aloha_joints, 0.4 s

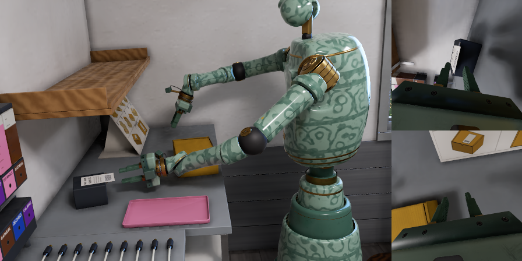R joints 79 34 -78 85 81 -81 65, 630 -175 125, 46 9 -89, 20 -98 0, 40. L joints 57 28 -70 56 -32 -43 36, 744 303 79, 98 17 -13, -12 -5 -99, 30. Torso joints 334. Base. Camera 330 1628 648, 11 -95 -29, -99 -9 -6
[0.992, 0.489, -1.215, 0.975, -0.562, -0.755, 0.621, 0.28, 1.378, 0.602, -1.360, 1.492, 1.407, -1.421, 1.129, 0.36, 0.334, 0.000, 0.000, 0.000]

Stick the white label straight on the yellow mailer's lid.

[1.085, 0.340, -1.249, 0.626, -0.779, -0.587, 0.801, 0.19, 1.378, 0.602, -1.360, 1.493, 1.407, -1.422, 1.130, 0.36, 0.334, 0.000, 0.000, 0.000]
